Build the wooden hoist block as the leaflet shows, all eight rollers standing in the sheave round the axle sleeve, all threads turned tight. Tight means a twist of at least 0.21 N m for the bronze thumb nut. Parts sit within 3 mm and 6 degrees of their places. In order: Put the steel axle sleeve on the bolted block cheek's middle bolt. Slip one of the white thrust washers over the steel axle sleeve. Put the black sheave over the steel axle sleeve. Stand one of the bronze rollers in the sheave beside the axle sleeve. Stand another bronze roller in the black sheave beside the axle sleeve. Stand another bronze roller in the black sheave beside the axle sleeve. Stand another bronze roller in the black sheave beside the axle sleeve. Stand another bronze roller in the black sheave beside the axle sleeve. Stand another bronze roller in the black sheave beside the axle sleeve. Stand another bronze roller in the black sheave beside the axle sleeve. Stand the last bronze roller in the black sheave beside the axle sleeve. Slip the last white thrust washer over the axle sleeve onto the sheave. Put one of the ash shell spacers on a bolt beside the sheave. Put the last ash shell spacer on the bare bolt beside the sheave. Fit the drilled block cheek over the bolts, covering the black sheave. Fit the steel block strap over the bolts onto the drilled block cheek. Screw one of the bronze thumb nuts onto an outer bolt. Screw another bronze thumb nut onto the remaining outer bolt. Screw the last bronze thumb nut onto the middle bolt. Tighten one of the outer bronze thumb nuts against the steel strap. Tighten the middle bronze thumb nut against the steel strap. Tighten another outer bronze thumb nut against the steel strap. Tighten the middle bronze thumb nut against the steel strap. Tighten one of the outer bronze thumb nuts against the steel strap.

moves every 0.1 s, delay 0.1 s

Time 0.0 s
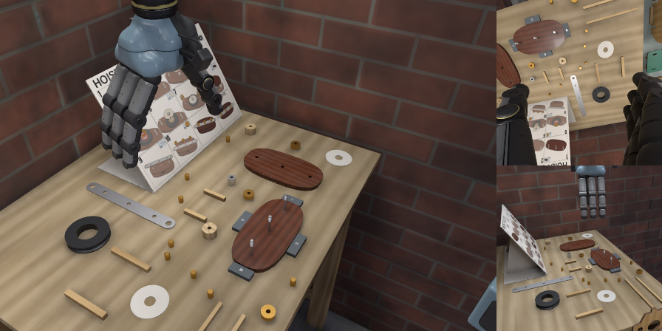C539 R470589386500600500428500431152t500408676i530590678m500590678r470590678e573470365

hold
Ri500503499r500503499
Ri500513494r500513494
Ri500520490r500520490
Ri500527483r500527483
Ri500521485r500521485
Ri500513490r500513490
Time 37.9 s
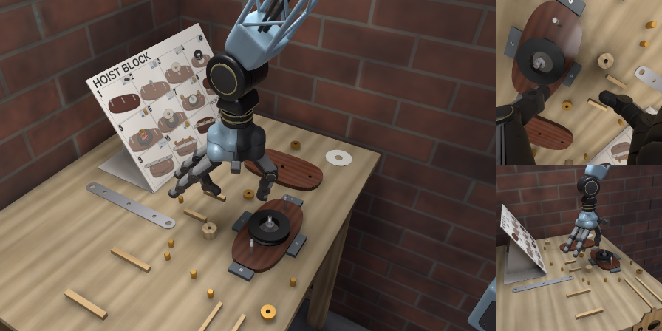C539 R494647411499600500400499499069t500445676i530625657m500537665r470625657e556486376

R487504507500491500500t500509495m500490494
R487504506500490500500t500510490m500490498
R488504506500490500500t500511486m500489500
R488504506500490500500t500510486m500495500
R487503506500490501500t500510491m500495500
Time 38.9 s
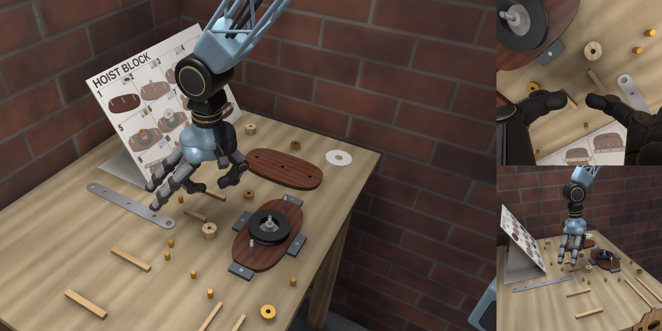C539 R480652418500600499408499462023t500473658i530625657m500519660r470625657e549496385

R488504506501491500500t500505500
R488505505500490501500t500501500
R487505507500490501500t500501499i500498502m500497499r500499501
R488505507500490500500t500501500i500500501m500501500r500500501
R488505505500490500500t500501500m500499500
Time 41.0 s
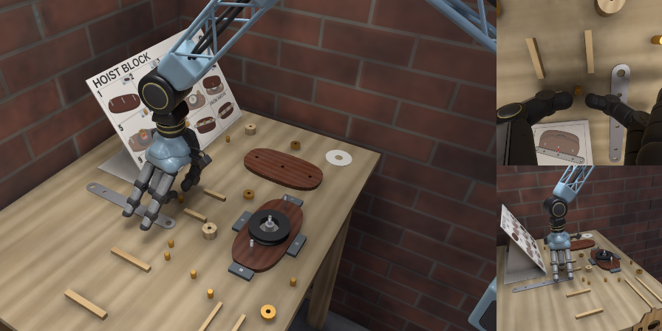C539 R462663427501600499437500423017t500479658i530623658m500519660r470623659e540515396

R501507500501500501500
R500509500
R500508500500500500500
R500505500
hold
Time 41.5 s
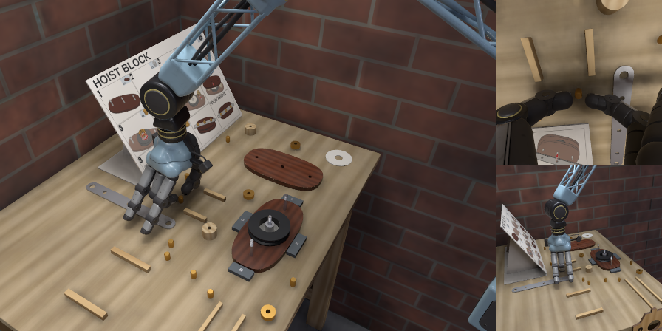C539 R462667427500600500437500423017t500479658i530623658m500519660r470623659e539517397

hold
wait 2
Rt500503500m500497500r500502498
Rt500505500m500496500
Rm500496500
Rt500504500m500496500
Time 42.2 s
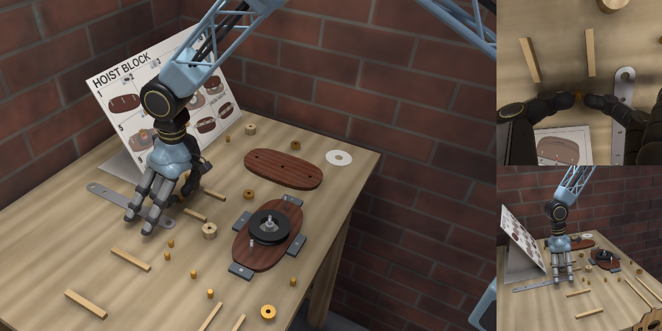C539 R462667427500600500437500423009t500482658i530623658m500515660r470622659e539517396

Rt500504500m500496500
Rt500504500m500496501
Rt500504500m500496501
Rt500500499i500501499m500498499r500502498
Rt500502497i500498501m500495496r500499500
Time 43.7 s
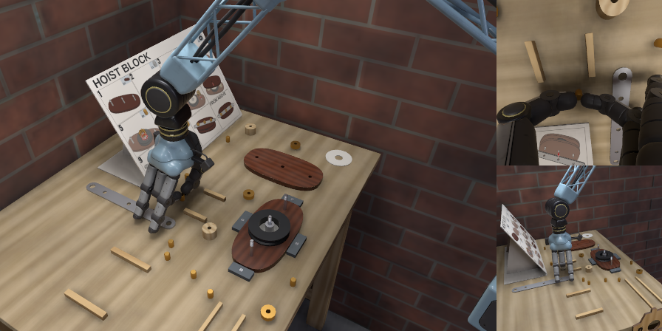C539 R465662425500600500437500423004t500485658i530609670m500512660r470602674e542511395

R538469481
R543470478
R545473478e528460483
R546476478
R547478476
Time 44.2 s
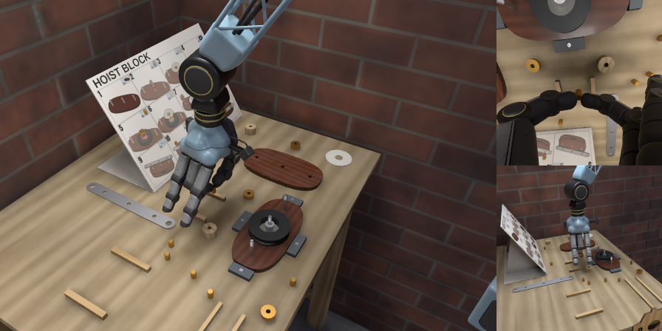C539 R488647414499600501437500423004t500485658i530609670m500512660r470602674e558489387

R549482476499501499500
R549490476
R547501477
R540516480
R528532486
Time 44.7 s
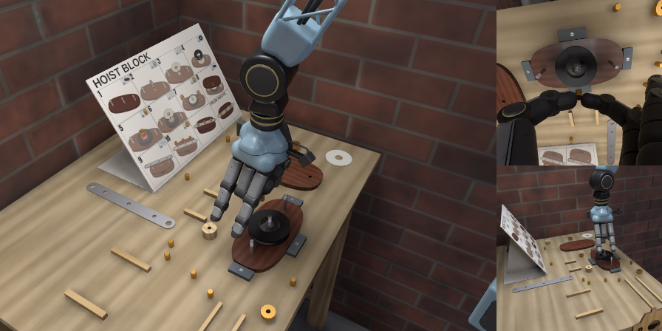C539 R513645402499600500436500423004t500485658i530609670m500512660r470602674e570477381

R516537493
R506530497
R502517499
hold
hold
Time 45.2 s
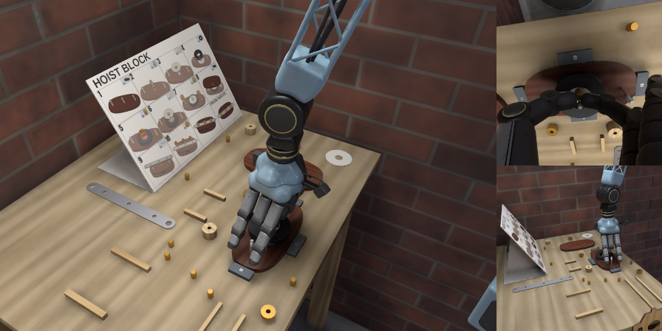C539 R517658400500600500436500423004t500485658i530609670m500512660r470602674e563483384

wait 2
R500500500
R500501500
R500502500
hold
R500501500
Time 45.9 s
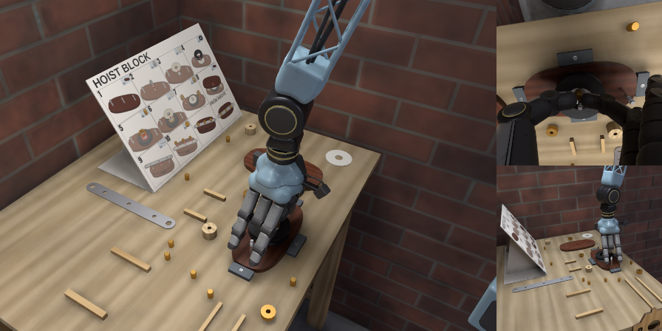C539 R517658400500600500436500423004t500485658i530609670m500512660r470602674e562483384

R500502500
R500503500
R500503500
R500502500
R500503500
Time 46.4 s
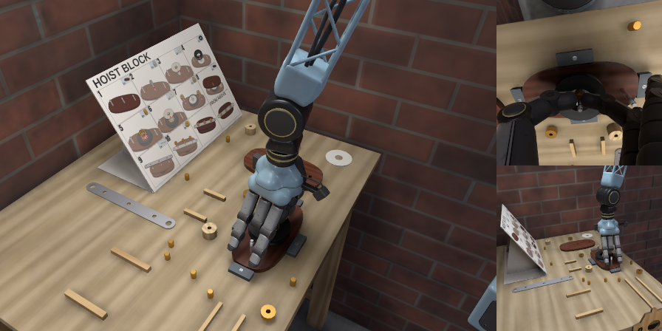C539 R517660400500600500436500423004t500485658i530609670m500512660r470602674e561484385

R500503500
R500503500
R500502500
R500502500
hold
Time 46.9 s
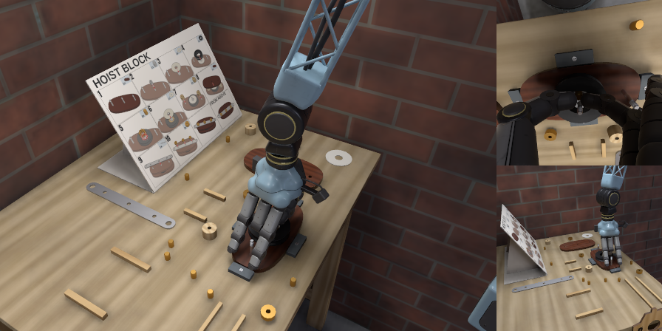C539 R517661400500600500436500423004t500485658i530609670m500512660r470602674e560485385

hold
hold
Rt500502499m500496498r500503498
Rt500499500m500499500r500501500
Rm500501500
Rt500499500
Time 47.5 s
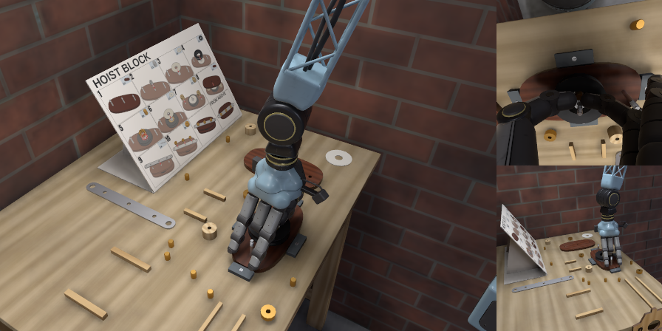C539 R517661400500600500436500423005t500484658i530609670m500512660r470602674e560485385

Rt500498500i500503498m500503500r500505497
Rt500496500i500508494m500505500r500513491
Rt500497500i500511491r500515489
Ri500510492r500509494
Ri500509492r500513490
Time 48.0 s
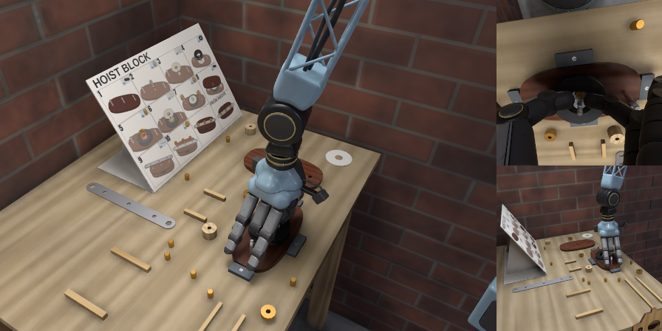C539 R517661400500600500436500423013t500481658i530615665m500517660r470614666e560485385

Ri500509493r500509492
Ri500508493r500507494
Ri500505496r500504497
Ri500502498
hold
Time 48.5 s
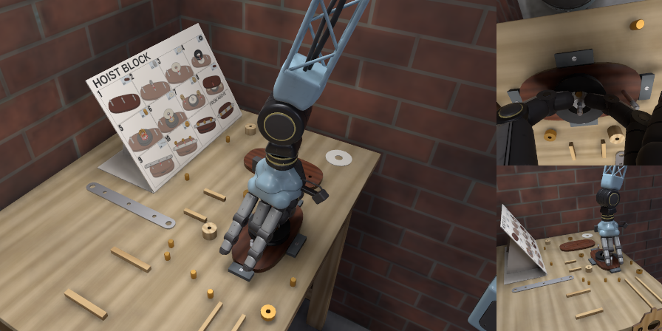C539 R517661400500600500436500423014t500480658i530623658m500517660r470625657e560485385

Ri500502498
R501496500t500498500m500502500
R501488500r500502498
R502484493500502500500m500501500
R504485480500505500500
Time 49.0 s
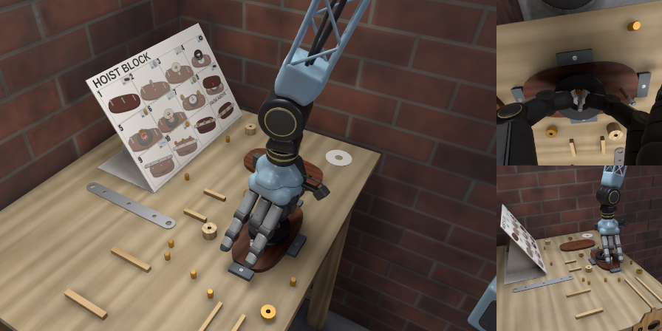C539 R518657399500600500435500424017t500479658i530623659m500519660r470623659e563482383

R507491466500508500500
R510499454500511500500
R512507449500512500500
R511513450500512500500
R508516462500509499500
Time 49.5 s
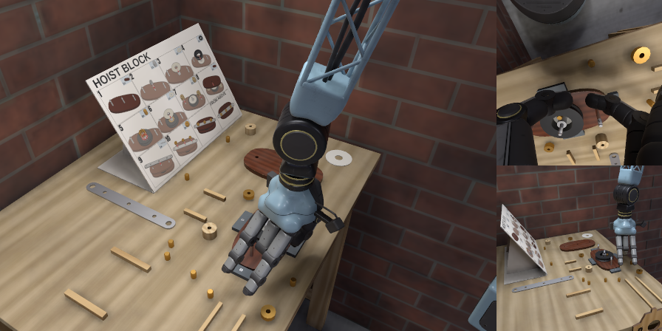C539 R523658375499600500421500438017t500479658i530623659m500519660r470623659e559479366

R505517480500505499500
R502513493
hold
hold
hold
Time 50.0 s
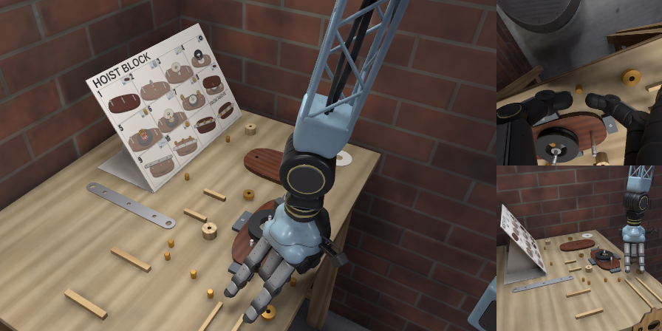C539 R525663370500600500419500442017t500479658i530623659m500519660r470623659e554482363

R500500500
R500502500
R501506499
R500509500
R500509500
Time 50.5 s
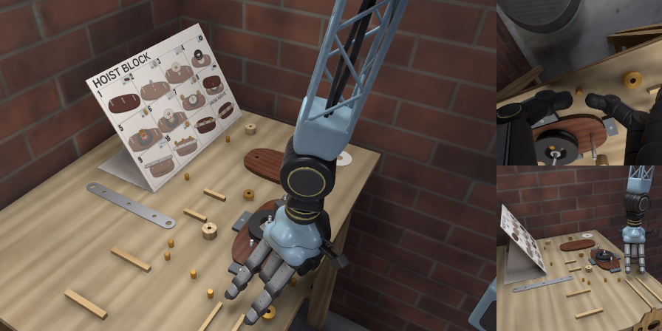C539 R524666370500600500419500442017t500479658i530623659m500519660r470623659e552484363

R500506500
hold
R500501500
hold
hold
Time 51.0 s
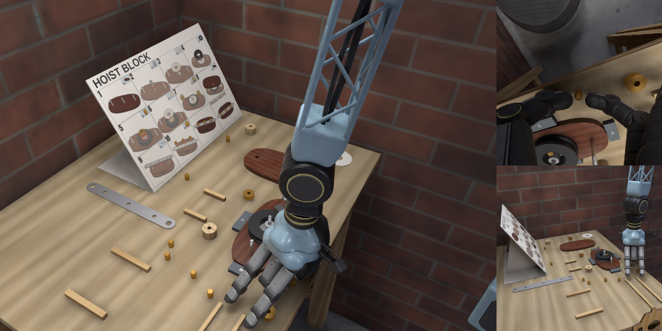C539 R525667369500600500419500442017t500479658i530623659m500519660r470623659e551485363

Rt500504500i500502498m500496500r500502498
Rt500506500m500495500
Rm500495500
Rt500504500m500495500
Rt500504500m500495500
Rt500499499m500499499
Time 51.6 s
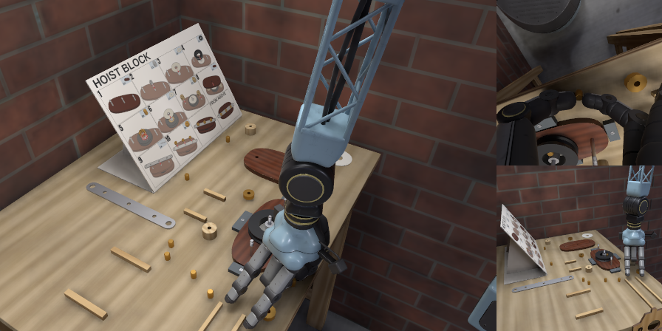C539 R525667369500600500419500442006t500484658i530622660m500513661r470622659e551485363

Rt500500498i500501499m500497497r500501499
Rt500501498i500498501m500495497r500498501
Rt500503499i500497503r500496503
Rt500503499i500497503r500496503
Rt500504498i500497502m500495498r500498502
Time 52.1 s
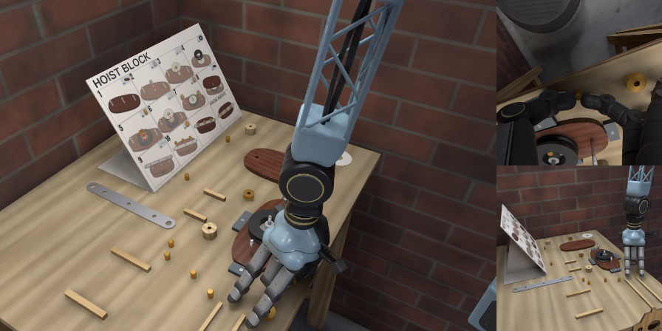C539 R525667369500600500419500442005t500484658i530618663m500512659r470614666e551485363

Rt500504498i500495504m500494497r500499501
Rt500505498i500496503m500493497r500498501
R500495501i500497502r500496502
R500487501500501501500
R498479509500505501500i500498501r500493504
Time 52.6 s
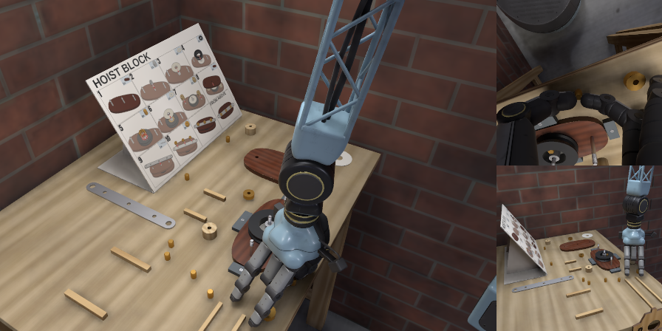C539 R524665370500600500418500442005t500484658i530609669m500512660r470609669e553483363

R494472522500511500500i500497502r500492505e522483503
R489473536499514499500i500496502r500492505e520487509
R485480545499516500500i500496502r500494503e513495516
R485491548500516500500e503503519
R486500545500514500500i500495502r500497501
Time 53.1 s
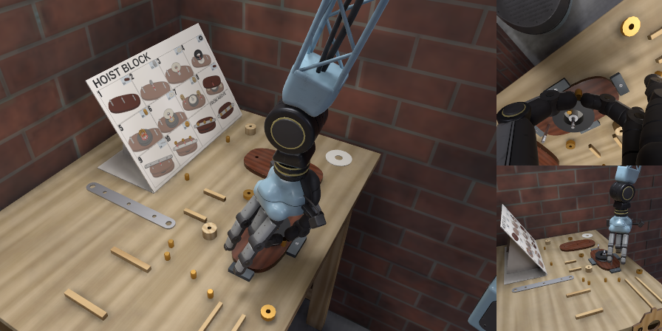C539 R518653389500600500406500465004t500484658i530604672m500512660r470599675e561478369

R489507533500510500500i500495503r500497501
R495513517i500495503r500496501
R499512505501501500500i500495502
Ri500498501
R500500500i500499500
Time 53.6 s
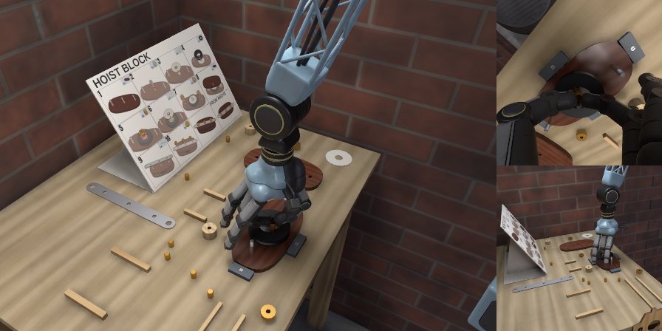C539 R515658398500600500403500474004t500484658i530597676m500512660r470594676e557483375

Ri500498501
R500500500
hold
R500501500
hold
R499502501
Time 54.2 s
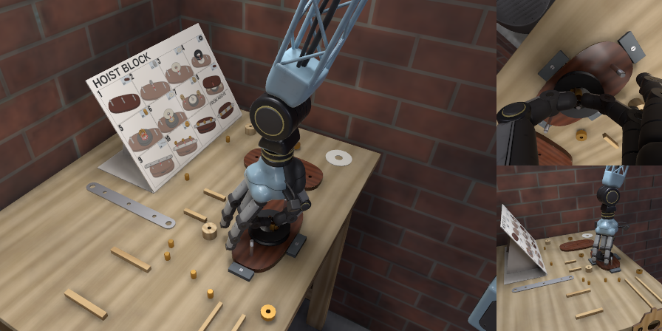C539 R515658398500600500403500474004t500484658i530595677m500512660r470594676e557484375

R500502500
R500502500
R500502500
R500503500
R500503500
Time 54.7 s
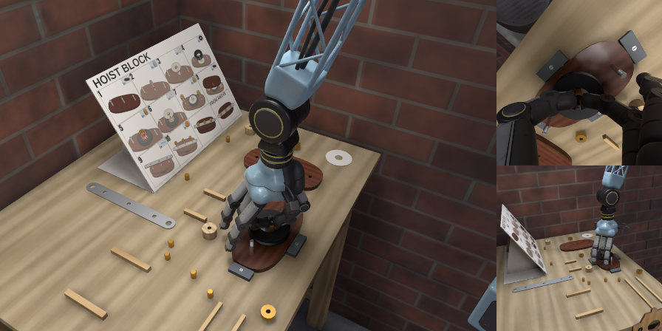C539 R515659398500600500404500474004t500484658i530595677m500512660r470594676e556485375

R500503500
R501503500
R501503500
R500503500
R500502500
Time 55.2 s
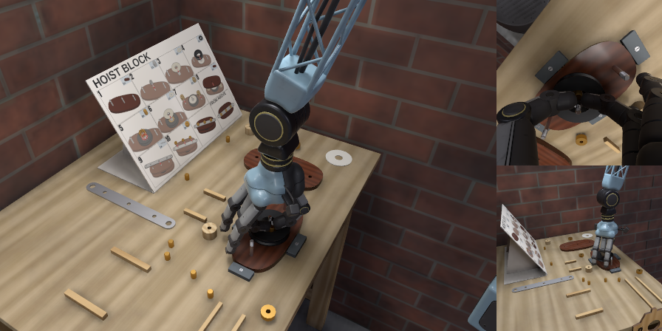C539 R515661398500600500404500474004t500484658i530595677m500512660r470594676e555486376

hold
hold
Rt500503498m500495498
Rt500501499m500498499
Rt500499500m500501500
hold
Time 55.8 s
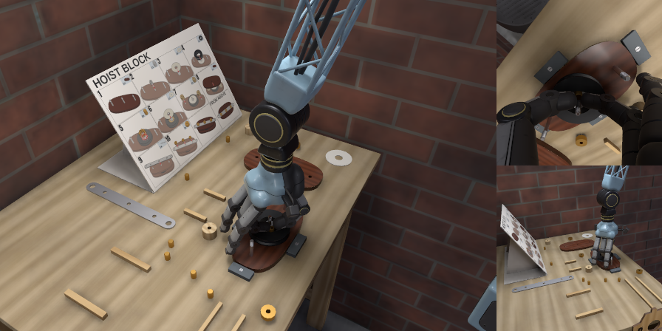C539 R515661398500600500404500474005t500484658i530595677m500512660r470594676e555486376

Rt500498500m500502500
Rt500496500i500512493m500504500r500513494
Rt500497500i500517491m500504500r500517491
Ri500519489r500520488
Ri500516489m500502500r500517488
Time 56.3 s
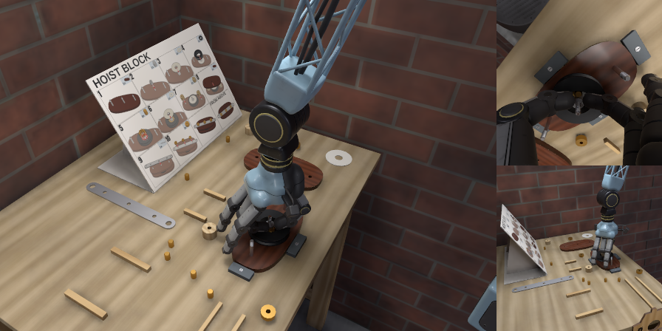C539 R515661398500600500404500474012t500481658i530609669m500516660r470607669e555486376

Ri500509493r500512491
Ri500506495r500508494
Ri500505495
Ri500504496r500502498
Ri500504496
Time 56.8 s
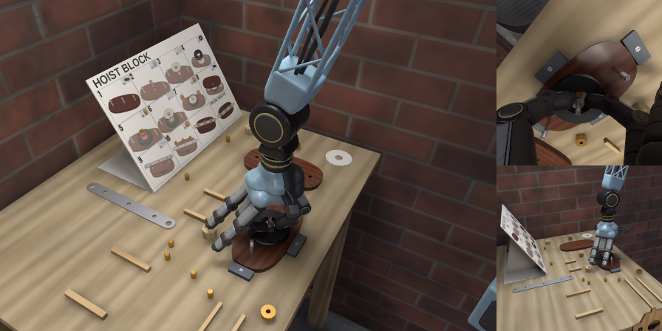C539 R515661398500600500404500474014t500480658i530621660m500517660r470624657e555486376

Rr500501499
R500499500t500498500m500502500r500505496
R500493500
R499487499m500501500r500502498
R494483492
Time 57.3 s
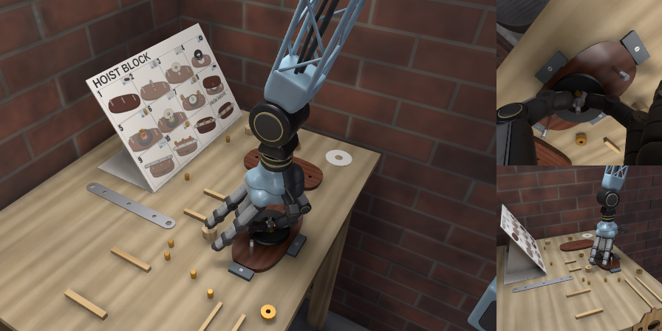C539 R515659398500600500403500474017t500479658i530621660m500519660r470625656e557484375

R486484483
R476487472500503500500
R469492465500506500500
R467496462500509500500
R467499461500512500500
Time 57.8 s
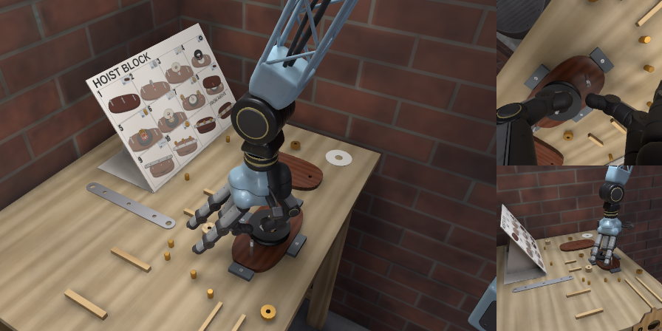C539 R502653383500600500402500482017t500479658i530621660m500519660r470625656e554482361

R467503461500514500500
R468507463500513501500e481513467
R472515467500510501500i500505496
R478520474500506501500
R487520485i500503497
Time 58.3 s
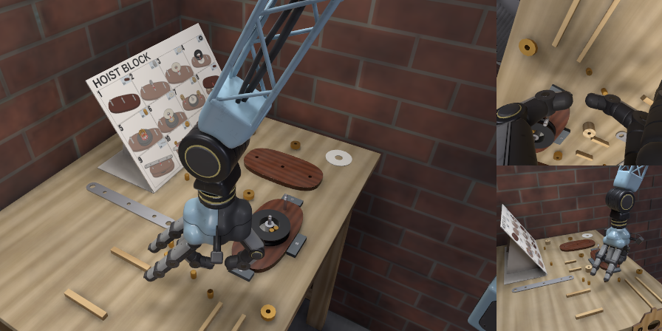C539 R487657365500600500400500502017t500479658i530623658m500519660r470625656e543490345

R495516495
R500509500
hold
hold
hold
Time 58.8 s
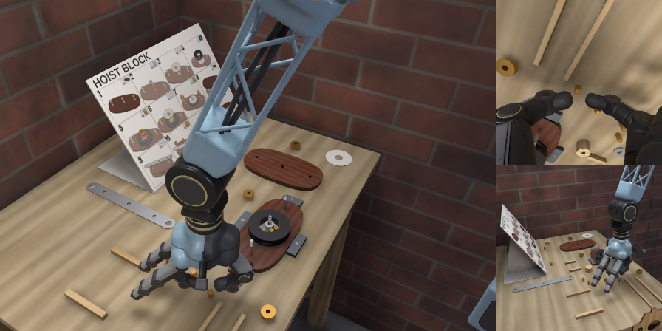C539 R485663362500600500400500503017t500479658i530625657m500519660r470625656e541494345

R501504500
R501508500
R501510501
R500508501
R500504500
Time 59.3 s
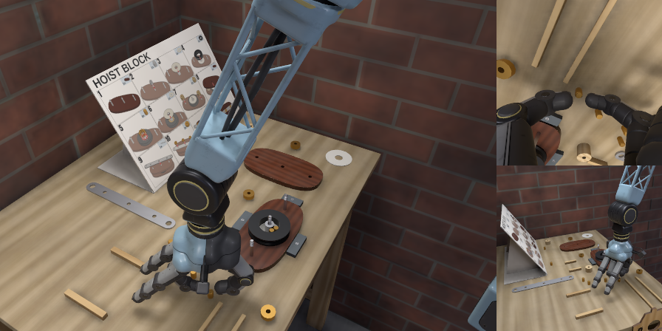C539 R485667363500600500400500503017t500479658i530625657m500519660r470625656e539496346

hold
R501500500
hold
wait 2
Rt500503500m500496500
R500500500t500505500m500495500
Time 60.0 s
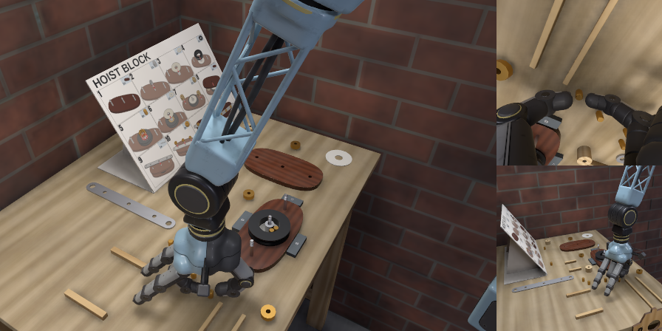C539 R485667362499600500400499503014t500480658i530625657m500517660r470625656e538496346

Rm500495500
Rt500504500m500495500
Rt500503500m500495500
Rt500504500m500495500
Rt500500499i500499501m500498498r500499501
Rt500501498i500496504m500495497r500495504
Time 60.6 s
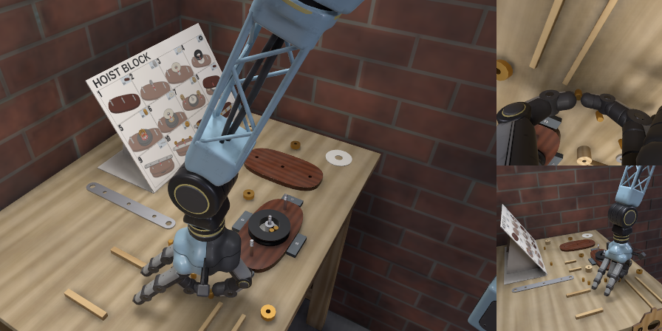C539 R485667362499600500400499503005t500484658i530625657m500512661r470625656e538496346

Ri500493506r500493506
Rt500504498i500493506m500495498r500493506
Ri500493505m500495498r500492506
Rt500505498i500492506m500494497r500492506
Ri500492506m500493496r500492506
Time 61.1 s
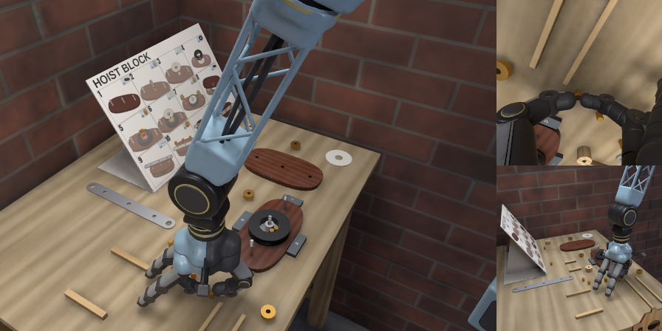C539 R485667362499600500400499503005t500483658i530616664m500511660r470615665e538496346

R501496500t500505497i500492505r500492505
R502489500i500492505r500492505
R509481503500502500500i500493504r500493504
R521477507499506500500i500493504r500493504
R528479511499510500500
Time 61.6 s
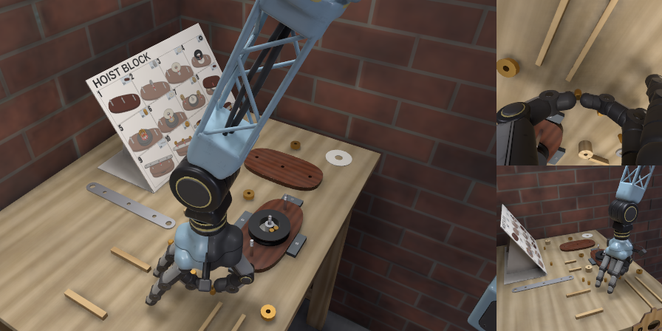C539 R490660364499600500400499507004t500483658i530603673m500511660r470603673e544490347

R531484516500515499500i500495502r500495502
R530488519500518499500
R527491523500518500500i500497501r500497501
R525494527500518500500i500497501r500497501
R523495530500518499500
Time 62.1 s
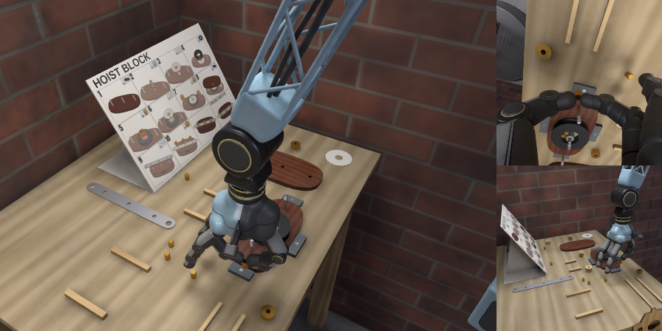C539 R504654374499600500406499535004t500483658i530597675m500511660r470597675e553482351

R519497532500518499500e504498509
R515499533500518500500
R511501536500515500500
R507504538500509499500
R503509531500504499500
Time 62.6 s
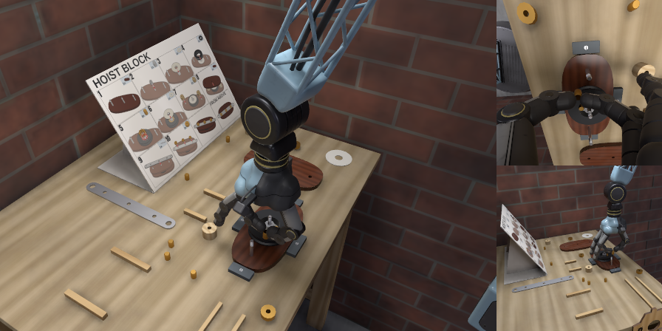C539 R512653392500600500422500562004t500483658i530595676m500511660r470595676e554482359

R501513516
R500510505
R500505501
hold
hold
